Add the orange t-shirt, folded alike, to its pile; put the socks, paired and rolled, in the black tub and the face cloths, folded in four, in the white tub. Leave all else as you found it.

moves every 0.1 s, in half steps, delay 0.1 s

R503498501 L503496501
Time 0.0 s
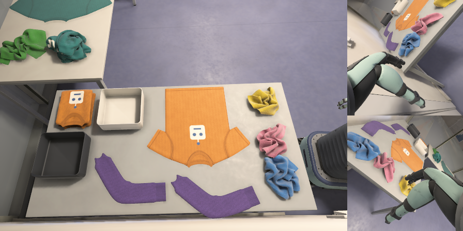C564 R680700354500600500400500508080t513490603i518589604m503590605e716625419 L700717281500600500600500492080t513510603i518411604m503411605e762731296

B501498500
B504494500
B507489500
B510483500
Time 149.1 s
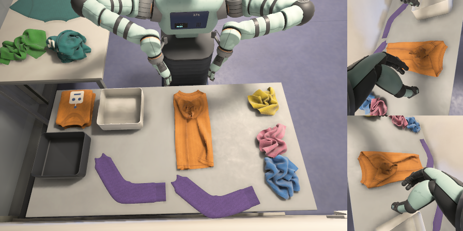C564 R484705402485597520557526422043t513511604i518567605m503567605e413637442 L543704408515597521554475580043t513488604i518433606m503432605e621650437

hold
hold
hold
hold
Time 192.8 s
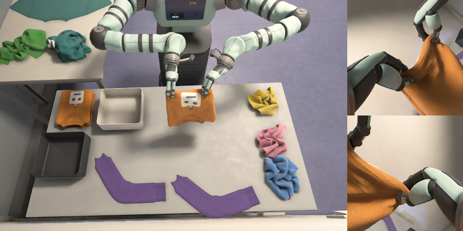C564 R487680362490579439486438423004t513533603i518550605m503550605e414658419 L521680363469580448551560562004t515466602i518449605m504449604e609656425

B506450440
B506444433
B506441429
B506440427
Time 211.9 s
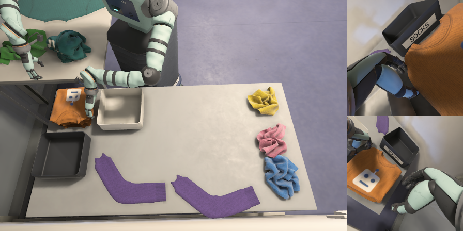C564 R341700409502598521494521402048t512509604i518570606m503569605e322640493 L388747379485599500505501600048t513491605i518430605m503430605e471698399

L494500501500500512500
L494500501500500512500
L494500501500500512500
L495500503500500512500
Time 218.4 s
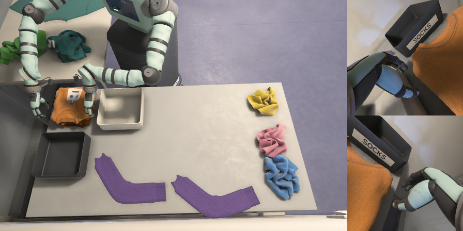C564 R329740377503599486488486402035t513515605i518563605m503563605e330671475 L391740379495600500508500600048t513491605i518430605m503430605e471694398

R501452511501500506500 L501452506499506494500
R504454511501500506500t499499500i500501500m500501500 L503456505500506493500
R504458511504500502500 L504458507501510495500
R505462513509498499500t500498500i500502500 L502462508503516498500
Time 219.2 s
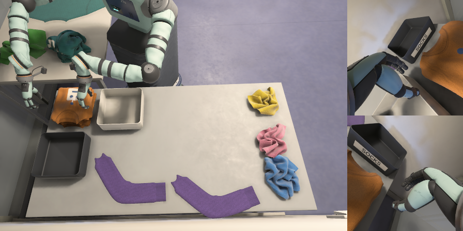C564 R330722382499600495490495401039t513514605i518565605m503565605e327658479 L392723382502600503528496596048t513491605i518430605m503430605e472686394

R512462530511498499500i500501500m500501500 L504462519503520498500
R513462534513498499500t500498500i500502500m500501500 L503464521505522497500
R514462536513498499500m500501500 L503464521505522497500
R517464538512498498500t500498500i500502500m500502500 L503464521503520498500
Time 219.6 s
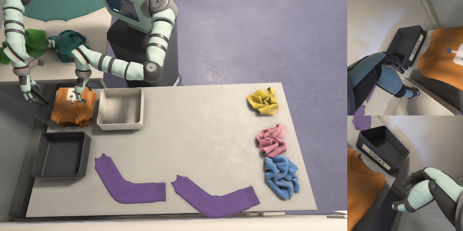C564 R333715389500600504491504400042t513512605i518567605m503567605e325651483 L392715386504600506543493590048t513491605i518430605m503430605e474682393

R517464541511498499500 L502462524504520500500
R519464545512498500500m500502500 L502462527506520499500
R520462546513498499500t500499500i500501500 L503464529505520497500
R521464548513498499500t500498500i500502500m500502500 L503464529503520498500
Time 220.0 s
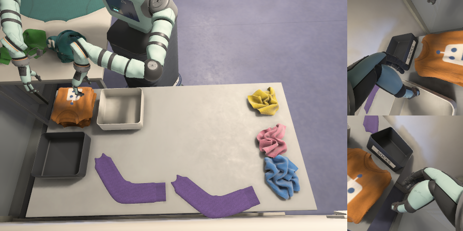C564 R336708397500599511493511401045t513510605i518568605m503568605e324646487 L393708391506599508555490583048t513491605i518430605m503430605e475679392

R522466550512500498500 L503464530503522498500
R522466547511500499500i500501500m500501500e501470518 L503466529503520498500
R515478530 L501478518503512498500
hold
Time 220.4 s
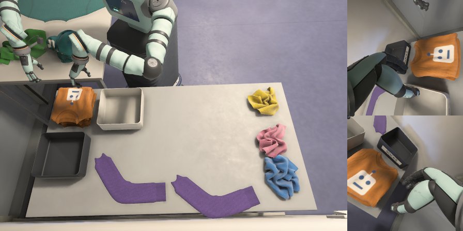C564 R340701408501598520493520402048t513509605i518570605m503570605e323638493 L393701397509599509568487572048t513491605i518430605m503430605e474674391

R501498502502500499500 L501498502
hold
R503496501
hold
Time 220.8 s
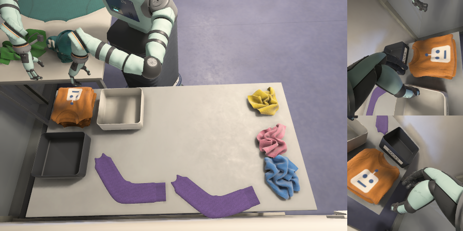C564 R340701408502598521493521402048t513509605i518570605m503570605e323638493 L393701398510599510568486572048t513491605i518430605m503430605e474674392

hold
R502496503
hold
hold
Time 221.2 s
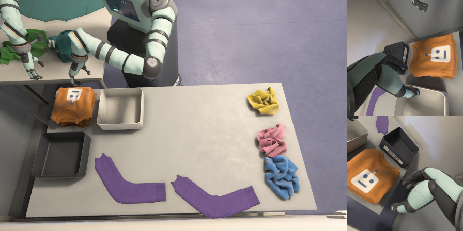C564 R341700409501598520493521402048t513509605i518570605m503570605e323638493 L393701398510599510568486572048t513491605i518430605m503430605e474674392

hold
B503501507
B508504520
B513507534
L505500493501500502500 B517509546
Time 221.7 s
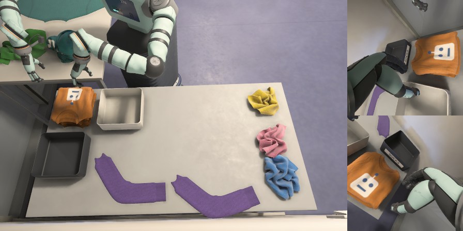C564 R346700400501598520499520402048t513509605i518570605m503570605e324638483 L399700392510599510564486575048t513491605i518430605m503430605e481675390

L506500494 B521511556
B525513564
B527515570
B527516573
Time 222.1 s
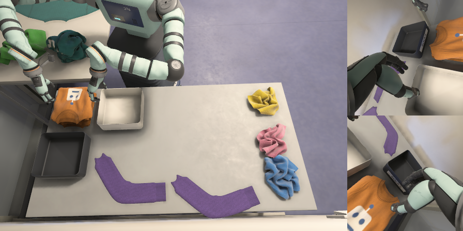C564 R369700370497598520518521404048t513509605i518570605m503570605e332638448 L423701373507599512549486586048t513491605i518430605m503430605e504675387

B526515572
B525514568
B523513562
B520511554
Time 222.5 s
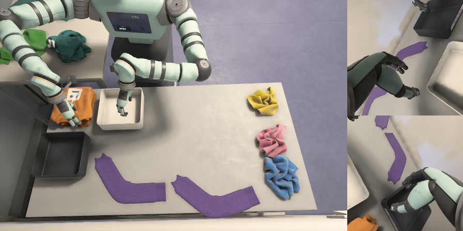C564 R398700347493598519535521409048t513509605i518570605m503570605e344638420 L450701359504599513532486594048t513491605i518430605m503430605e524675388

R499496505 B516509543
B512506530
B506503516
hold
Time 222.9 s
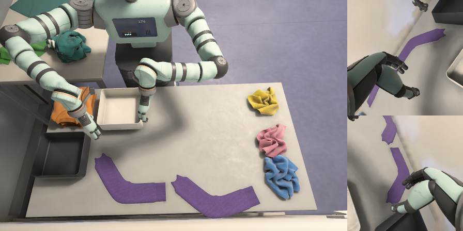C564 R419700335490598518546521414048t513509605i518570605m503570605e358638398 L469701353502599514520486597048t513491605i517430605m503430605e541675391

hold
hold
hold
hold
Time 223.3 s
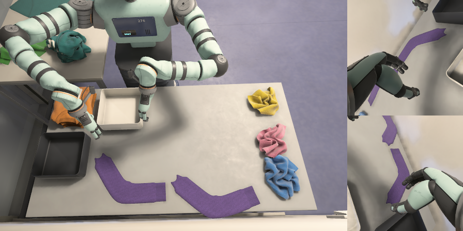C564 R417700336491598518546520414048t513509605i518570605m503570605e358638398 L468700354503599513520486597048t513491605i517430605m503430605e541675391

hold
hold
hold
R500498504 L500498504
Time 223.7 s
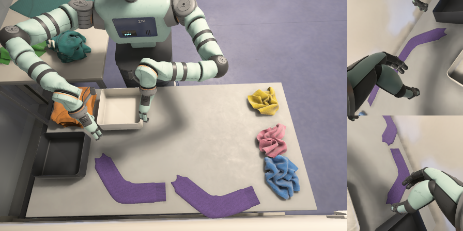C564 R418700335490598518546521414048t513509605i518570605m503570605e358638398 L468701354503599514520486597048t513491605i518430605m503430605e541675391

R501510502e497532490 L501510502e507488496
R502530499e488566484 L500528500e513482490
R499546498502500499500e486584480 L501544497503500501500e514492488
R499552498e486584480 L501550497e511502487
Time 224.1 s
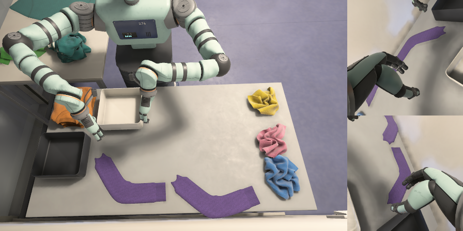C564 R418707335491598519546521414048t513509605i518570605m503570605e355650395 L468707353503599514521485597048t513491605i518430605m503430605e543673390

R500546500e487576482 L500546500e508508486
R500536504e488568484 L500536504e505512485
R501530506e489566485 L501530506e505510485
R501520506e491562484 L501520506497500499500e504504486
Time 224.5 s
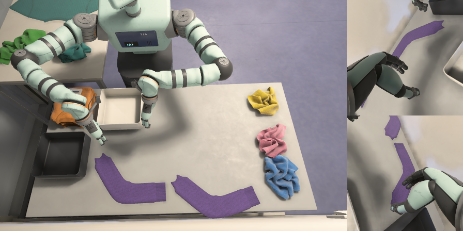C564 R418717335491598519546521414048t513509605i518570605m503570605e352665392 L468717353503599515520485597048t513491605i517430605m503430605e545674387

R501502506498500501500e494544490 L500504504e502492492
R500492504 L502492503e499490498
Le501496502
hold
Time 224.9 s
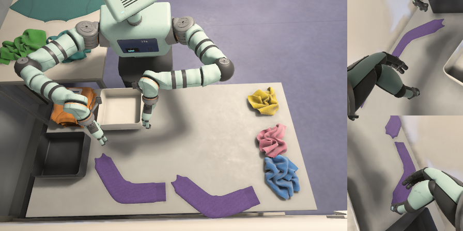C564 R418717335490598518546520414048t513509605i518570605m503570605e351670392 L468718353503599513520486597048t513491605i517430605m503430605e546672386

hold
L500502500
R501512497e502524492 L499512498e498504497
R500530500502500499500e498552485 L499530498e499510491
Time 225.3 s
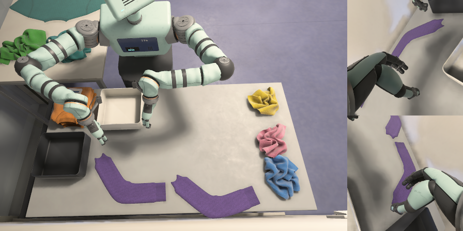C564 R418719335490598518546520414048t513509605i518570605m503570605e351672391 L468719354503599514520486597048t513491605i517430605m503430605e545672386

R501544502e495568480 L500542500503500501500e501524486
R500544500e495570480 L500542500e502530483
R500528500e496556484 L502528499e502520487
R500506507498500501500e497532490 L501508506497500499500e500504496
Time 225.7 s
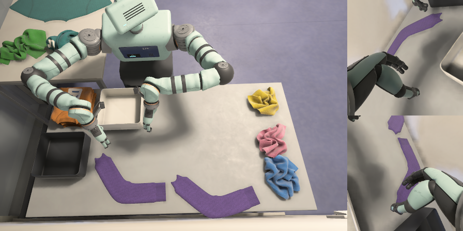C564 R418729335491598519546521414048t513509605i518570605m503570605e349685388 L468729353503599515521485597048t513491605i517430605m503430605e546677383

R501490509e501512495 L501492509e500494500
hold
R502498503 L500498504500500500500
hold
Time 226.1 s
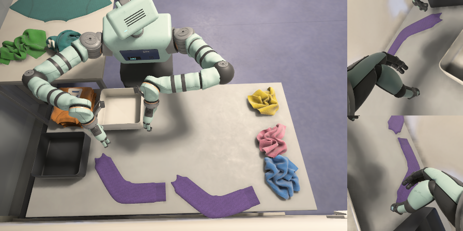C564 R418727336490598518546520414048t513509605i518570605m503570605e348686388 L468728354503599513520486597048t513491605i517430605m503430605e546675384

hold
R497506495497508499500t500501500 L506508474498498501500t500499500i500501500
R493512492495514499500t500500499 L510514448496498500500t500500499
R494516490495518499500t500504500i500497500m500498500 L511516438494498501500t500496500i500503500m500502500
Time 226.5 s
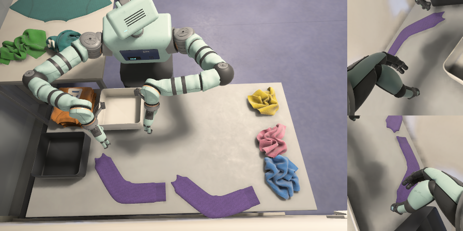C564 R417729334492598517542519411048t513509605i518570605m503570605e348687388 L469730348503599513520487597048t513491605i517431605m503430605e546678383

R493518488493518500500t500501500i500499500 L510518437494498501500t500499500i500501500m500501500
R493516488493516500500t500505500i500497500 L511518438494498501500
R494516490495518499500t500501500i500499500 L511516438494496501500t500499500i500501500
R494516490495518499500t500499500 L511516438494496501500t500499500i500501500m500501500
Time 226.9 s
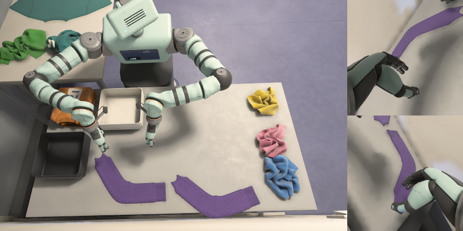C564 R416733331495599514529514405043t513512604i518567605m503568605e348689388 L471734333502600509518491598045t513490605i517432605m503431605e544684381

R494516490493516500500t500499500 L511518438494498501500
R492516491493516500500 L511516438494498501500
R492516491495518499500t500501500i500499500 L511516438493496500500
R494514490495518499500m500499500 L511516438491496501500m500501500
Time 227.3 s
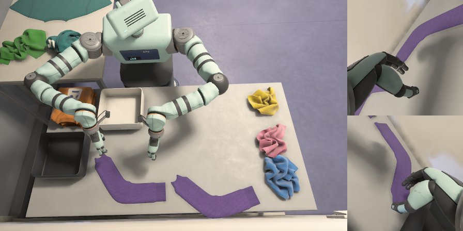C564 R414738328497600509516510402043t513512604i518567605m503568605e348691387 L473738319501600506515494599044t513489605i517433605m503432605e541689379

R494514490493518500500 L511518438492498502500m501500500
R494516490493516500500 L511516438494498501500t500495500i500503500m500502500
R494516490495516499500 L509516439494498501500t500499500i500501500
R493514488495518499500m500499500 L508516438494496501500t500495500i500503500m500502500
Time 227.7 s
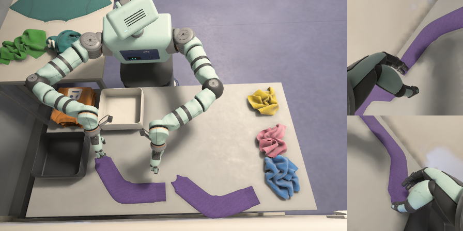C564 R413742325499600505503505400042t513512605i518566605m503567605e348692387 L476743305500600502514498599040t513486605i517434605m504434605e536695376

R493514488493518500500 L510516437494496501500t500499500i500501500m500501500
R494516490493518500500t500505500i500497500m500498500 L511516438492498502500t500501500
R495514491495516499500t500501500i500499500m500499500 L509516444491498501500t500502500
R497506495 L506508467
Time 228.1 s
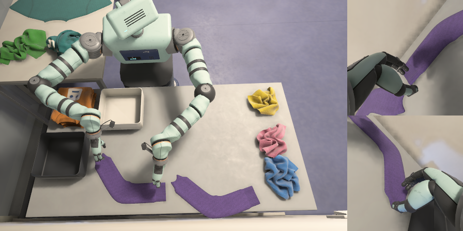C564 R411745322500600501490501400038t513515605i518565605m503566605e350695386 L478747291500600498512502599039t513486605i517435605m504435605e528700374

R498500501498502501500
hold
R502496503
hold
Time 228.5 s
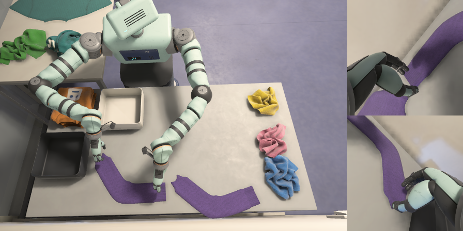C564 R411746322500600500489500401039t513513605i518565605m503566605e350695385 L478747289500600497511503599039t513487605i517435605m504435605e527700374

hold
R500498500
hold
R501498502
hold
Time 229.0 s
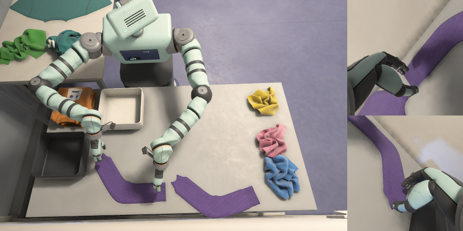C564 R411746322500600500489500401039t513513605i518565605m503566605e350695385 L478747289500600496511504599039t513487605i517435605m504435605e527700374

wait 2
R501510495 L500508496
R502524487 L500520488
R502528487 L502526487
R501526490 L503522489
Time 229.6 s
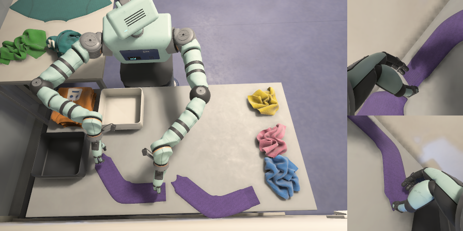C564 R411749320500600500489500401039t513513605i518565605m503566605e351697385 L478750288500600497511503599039t513487605i517435605m504435605e524702373

R500522493 L501518495
R502518496 L500516500
R500516500 L501514502
R499514503 L501514502
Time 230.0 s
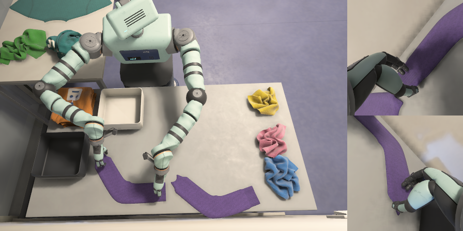C564 R411755318500600500489500401039t513513605i518565605m503566605e352701384 L478755285500600497511503599039t513487605i517435605m504435605e521705373

R501512502 L502512503
R501510502 L500510504
L500504504
hold
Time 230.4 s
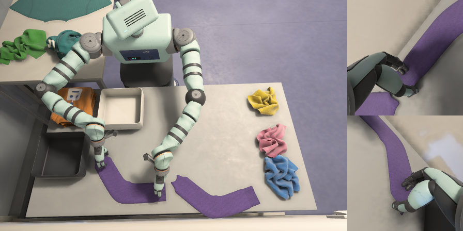C564 R411758318500600500489500401039t513513605i518565605m503566605e352702384 L478758285500600496511504599039t513487604i517435605m504435605e520706373

Li500499500
hold
Rt500502500i500497500m500497500 Lt500498500i500502500m500503500
Rt500503500i500498500m500499500 Lt500496500m500501500
Rt501509499i500494500m500497500 L502504503t501490498i500506499m500503499
